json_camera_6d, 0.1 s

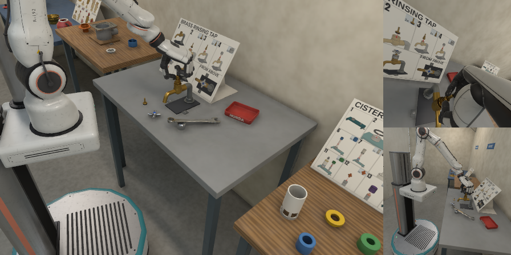R -53 -205 1198, 0 78 62, 99 -9 11, 5, tips 24 43 155, 26 78 157, 9 62 105, -14 57 94, -30 56 85. Base. Camera 1570, 4 -78 -62
{"arm": {"position": [-0.053, -0.205, 1.198], "rotation": [-0.144, -0.617, 0.774, 0.990, -0.093, 0.109], "gripper": 0.005, "thumb": [0.024, 0.043, 0.155], "index": [0.026, 0.078, 0.157], "middle": [0.009, 0.062, 0.105], "ring": [-0.014, 0.057, 0.094], "little": [-0.030, 0.056, 0.085]}, "base": [0.000, 0.000, 0.000]}

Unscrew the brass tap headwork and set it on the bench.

{"arm": {"position": [-0.053, -0.205, 1.198], "rotation": [-0.144, -0.617, 0.774, 0.990, -0.093, 0.109], "gripper": 0.000, "thumb": [0.025, 0.053, 0.151], "index": [0.027, 0.072, 0.153], "middle": [0.009, 0.062, 0.100], "ring": [-0.014, 0.057, 0.090], "little": [-0.029, 0.056, 0.081]}, "base": [0.000, 0.000, 0.000]}
